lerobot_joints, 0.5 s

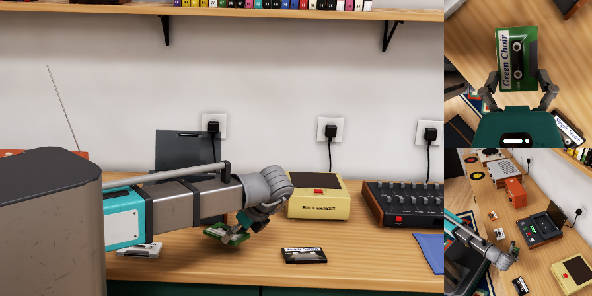R joints 102 86 90 33 -101 73, 19 -625 44, 56 8 -83, 14 -99 0, 63. Torso joints 503. Camera -867 256 663, 69 -65 -30, -68 -73 2
{"j1.pos": 102.3, "j2.pos": 85.8, "j3.pos": 90.3, "j4.pos": 32.5, "j5.pos": -101.4, "j6.pos": 72.7, "grip.pos": 90, "t1.pos": 502.7}

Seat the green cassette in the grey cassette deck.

{"j1.pos": 102.1, "j2.pos": 85.3, "j3.pos": 89.9, "j4.pos": 31.9, "j5.pos": -101.1, "j6.pos": 72.7, "grip.pos": 77, "t1.pos": 553.2}
